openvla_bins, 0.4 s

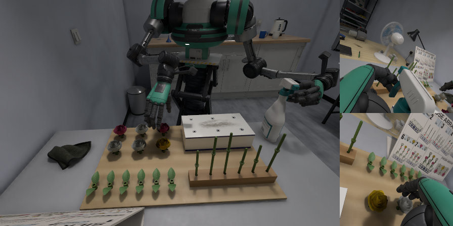R -25 19 615, 3 84 54, -38 51 -77, 96, tips 15 -12 123, 21 106 124, 4 106 125, -13 107 122, -28 104 102. L 446 -69 596, -93 24 28, 17 -39 90, 60, tips 15 -8 125, 23 -84 125, 6 -82 125, -10 -40 65, -21 -39 59. Base. Camera 1272, -3 -84 -54

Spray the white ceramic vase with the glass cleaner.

128 128 128 128 128 128 255 128 128 128 128 128 128 128 128 128 128 128 128 128 128 128 128 128 128 128 128 128 112 129 125 127 128 131 128 128 131 128 128 128 126 128 128 126 128 128 128
